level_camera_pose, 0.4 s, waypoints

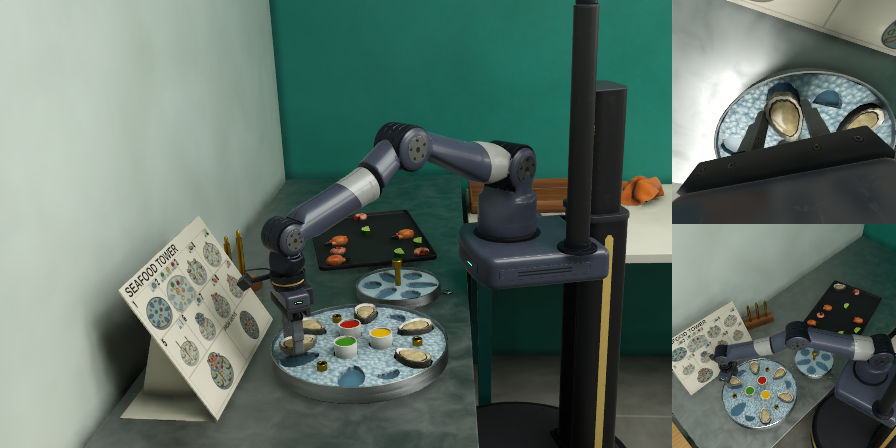R -131 688 1337, 0 100 0, -38 0 93, 49. Base. Camera 761, -2 32 95, 100 7 0
R467672584500600500462500593049 B500500500

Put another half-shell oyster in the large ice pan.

R467674584500600500462500593044
